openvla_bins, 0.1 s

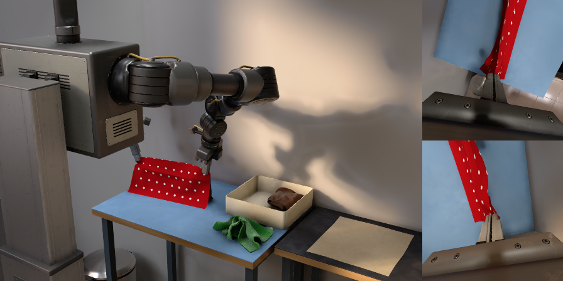R -18 107 1898, -12 78 62, 50 -49 71, 2. L -284 66 2026, 27 93 26, -43 36 -83, 2. Base. Camera 1640, -1 -95 -32

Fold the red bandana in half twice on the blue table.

131 114 135 140 123 125 7 127 117 125 130 118 119 7 128 128 128
